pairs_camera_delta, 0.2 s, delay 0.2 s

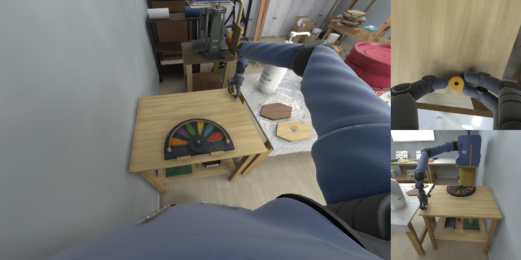R 318 -299 1099, 0 58 81, -25 -79 56, 29, tips 0 -26 158, 15 25 160, -15 26 160. Base. Head -4 54. Camera 722, 0 -59 -81

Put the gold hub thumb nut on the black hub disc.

position x=+0 y=+4 z=+4 grip=-1 thumb thumb_x=+0 thumb_y=-1 thumb_z=+1 index index_x=+0 index_y=+1 index_z=+0 middle middle_x=+0 middle_y=-1 middle_z=+0 | base forward=+0 left=+0 turn_left=+0.0
